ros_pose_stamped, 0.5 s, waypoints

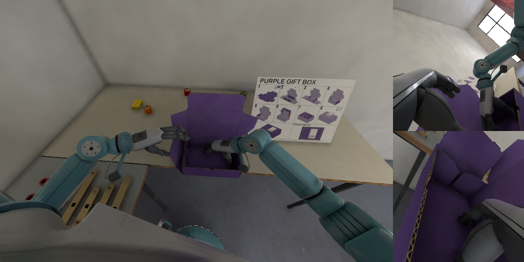R 460 17 795, 1 2 -100, 26 97 2, 96, tips 16 -9 122, 21 105 125, 5 107 125. L 367 164 962, 40 -56 -72, -42 59 -69, 85, tips 16 3 125, 21 -97 126, 4 -97 125. Base. Head 17 50. Camera 149 23 1335, 61 19 -77, 30 -96 0
right_pose: {position: {x: 0.4598, y: 0.0172, z: 0.7951}, orientation: {x: 0.132, y: 0.991, z: 0.009, w: 0.004}}
right_gripper: {position: 0.0960}
right_thumb: {thumb_x: 0.0161, thumb_y: -0.0087, thumb_z: 0.1223}
right_index: {index_x: 0.0211, index_y: 0.1048, index_z: 0.1245}
right_middle: {middle_x: 0.0045, middle_y: 0.1068, middle_z: 0.1246}
left_pose: {position: {x: 0.3673, y: 0.1642, z: 0.9620}, orientation: {x: -0.283, y: 0.884, z: -0.355, w: 0.113}}
left_gripper: {position: 0.0849}
left_thumb: {thumb_x: 0.0164, thumb_y: 0.0029, thumb_z: 0.1246}
left_index: {index_x: 0.0214, index_y: -0.0973, index_z: 0.1258}
left_middle: {middle_x: 0.0042, middle_y: -0.0966, middle_z: 0.1253}
base: {forward: 0.0000, left: 0.0000, turn_left: 0.000}
head: {pan: 0.300, tilt: 0.873}

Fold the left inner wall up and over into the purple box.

right_pose: {position: {x: 0.4574, y: 0.0142, z: 0.7858}, orientation: {x: 0.128, y: 0.992, z: 0.001, w: -0.001}}
right_gripper: {position: 0.0838}
right_thumb: {thumb_x: 0.0145, thumb_y: -0.0070, thumb_z: 0.1225}
right_index: {index_x: 0.0211, index_y: 0.1062, index_z: 0.1243}
right_middle: {middle_x: 0.0054, middle_y: 0.0997, middle_z: 0.1266}
left_pose: {position: {x: 0.3326, y: 0.2823, z: 0.9471}, orientation: {x: -0.285, y: 0.914, z: -0.277, w: 0.086}}
left_gripper: {position: 0.0960}
left_thumb: {thumb_x: 0.0153, thumb_y: 0.0120, thumb_z: 0.1229}
left_index: {index_x: 0.0214, index_y: -0.1054, index_z: 0.1238}
left_middle: {middle_x: 0.0042, middle_y: -0.1059, middle_z: 0.1252}
base: {forward: -0.0001, left: 0.0000, turn_left: 0.000}
